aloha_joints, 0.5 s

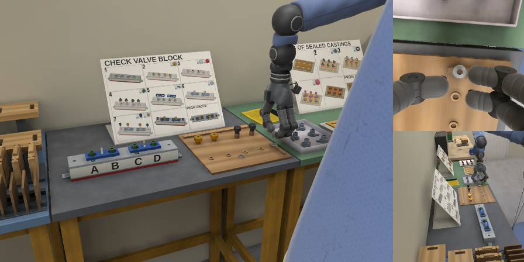R joints 123 63 -126 138 -76 5 3, 511 -358 56, 0 0 -100, -93 38 0, 19, tips 0 -22 158, 15 19 159, -15 19 159. Torso joints 638. Camera -52 579 520, 65 -65 -39, -71 -70 0
[2.154, 1.096, -2.205, 2.401, -1.321, 0.093, 0.050, 0.12, 0.000, -0.022, 0.158, 0.015, 0.019, 0.159, -0.015, 0.019, 0.159, 0.638]

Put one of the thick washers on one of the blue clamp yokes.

[2.108, 1.090, -2.212, 2.393, -1.299, 0.049, 0.048, 0.13, 0.000, -0.022, 0.159, 0.015, 0.021, 0.160, -0.015, 0.020, 0.160, 0.638]
